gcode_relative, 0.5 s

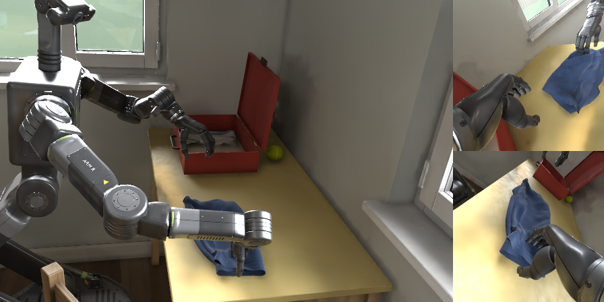R 519 -402 28, 0 3 -100, 11 99 3, 59, tips 15 10 125, 21 84 126, 4 84 125, -13 84 122, -28 86 109. L 468 14 152, 16 -26 -95, -87 42 -26, 60, tips 15 -10 124, 21 -84 126, 4 -84 125, -13 -84 122, -28 -87 109. Base. Camera 225 -1330 818, 22 88 -43, 97 -21 8

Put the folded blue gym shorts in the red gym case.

T1 G91 G1 X0.6 Y0.3 Z-7.6 A0.1 B0.0 C-0.2 S59.6
T2 G91 G1 X0.0 Y0.0 Z0.0 A0.0 B0.0 C0.0 S59.3
